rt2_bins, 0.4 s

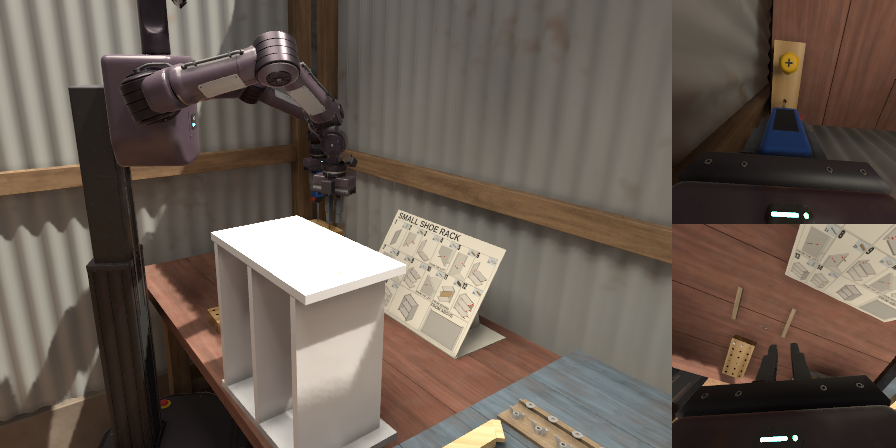R 509 -84 296, 0 0 -100, 80 -60 0, 18. L 526 563 226, 0 0 -100, -89 -45 0, 42. Base. Camera 340 -1402 711, 13 94 -31, 99 -13 1

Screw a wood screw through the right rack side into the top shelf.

0 91 139 46 128 128 232 213 128 127 151 128 128 128 182 128 128 128
